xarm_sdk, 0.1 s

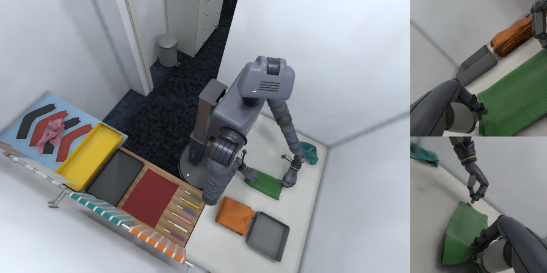R 346 -54 825, 34 3 -94, 94 6 34, 1, tips 13 37 124, 22 53 126, 4 53 128, -13 47 122, -28 49 110. L 549 14 831, 5 -34 -94, -14 93 -34, 0, tips 14 -52 119, 23 -48 125, 3 -48 124, -12 -51 122, -28 -53 109. Base. Camera 48 -497 2085, -10 38 -92, 85 51 12
right.set_servo_cartesian([345.8, -53.9, 824.9, 159.9, -0.2, 93.8])
right.set_gripper_position(5)
right.move_thumb(12.9, 37.4, 123.8)
right.move_index(21.8, 52.7, 126.3)
right.move_middle(4.1, 53.3, 128.4)
right.move_ring(-13.1, 47.5, 122.0)
right.move_little(-27.6, 49.1, 109.7)
left.set_servo_cartesian([549.5, 14.1, 830.7, -160.1, 0.0, -171.4])
left.set_gripper_position(0)
left.move_thumb(14.0, -51.8, 118.9)
left.move_index(23.0, -48.2, 125.0)
left.move_middle(3.3, -48.2, 124.4)
left.move_ring(-12.5, -51.1, 121.8)
left.move_little(-27.9, -52.7, 109.4)
base.move(0.0, 0.0, 0.0)

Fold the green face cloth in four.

right.set_servo_cartesian([345.7, -54.0, 824.9, 159.9, -0.2, 93.7])
right.set_gripper_position(0)
right.move_thumb(22.6, 81.6, 96.4)
right.move_index(17.9, 24.7, 111.3)
right.move_middle(5.5, 34.3, 117.5)
right.move_ring(-13.0, 47.0, 121.8)
right.move_little(-27.5, 49.5, 109.6)
left.set_servo_cartesian([549.6, 14.1, 830.0, -160.3, -0.1, -171.4])
left.set_gripper_position(3)
left.move_thumb(11.5, -38.3, 121.5)
left.move_index(24.5, -55.2, 126.5)
left.move_middle(1.8, -55.7, 125.9)
left.move_ring(-13.0, -56.1, 122.3)
left.move_little(-28.4, -57.2, 109.9)
